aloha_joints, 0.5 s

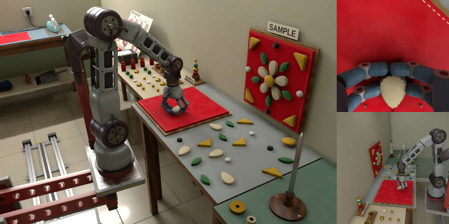R joints -18 1 133 0 46 -115, 648 105 20, 0 0 -100, -68 74 0, 1, tips 18 -13 127, 18 4 125, -18 25 130, -18 -26 130. Torso joints 199. Base. Camera 206 -1093 756, 28 82 -50, 93 -35 -5
[-0.311, 0.013, 2.324, -0.003, 0.804, -2.002, 0.01, 0.018, -0.013, 0.127, 0.018, 0.004, 0.125, -0.018, 0.025, 0.130, -0.018, -0.026, 0.130, 0.199, 0.000, 0.000, 0.000]

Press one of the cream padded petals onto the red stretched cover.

[-0.310, 0.019, 2.329, -0.003, 0.795, -2.003, 0.01, 0.018, -0.013, 0.127, 0.018, 0.004, 0.125, -0.018, 0.013, 0.125, -0.018, -0.014, 0.125, 0.199, 0.000, 0.000, 0.000]
